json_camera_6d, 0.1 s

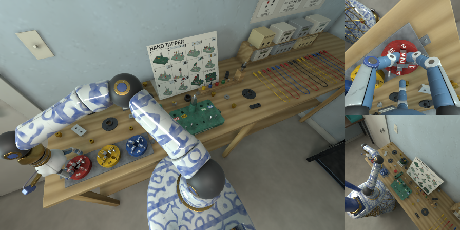R -420 225 591, 0 58 82, -74 -55 39, 51, tips 0 -13 146, 10 8 146, -65 37 147. Base. Head -22 55. Camera 674, 0 -57 -82
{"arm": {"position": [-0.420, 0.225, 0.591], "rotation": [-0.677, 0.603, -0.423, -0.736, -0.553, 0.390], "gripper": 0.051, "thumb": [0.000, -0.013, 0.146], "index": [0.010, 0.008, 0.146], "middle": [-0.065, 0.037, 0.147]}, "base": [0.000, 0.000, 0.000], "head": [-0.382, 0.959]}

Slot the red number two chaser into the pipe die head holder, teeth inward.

{"arm": {"position": [-0.420, 0.225, 0.591], "rotation": [-0.677, 0.604, -0.420, -0.736, -0.551, 0.393], "gripper": 0.036, "thumb": [0.000, -0.007, 0.144], "index": [0.003, 0.000, 0.141], "middle": [-0.065, 0.037, 0.147]}, "base": [0.000, 0.000, 0.000], "head": [-0.382, 0.959]}
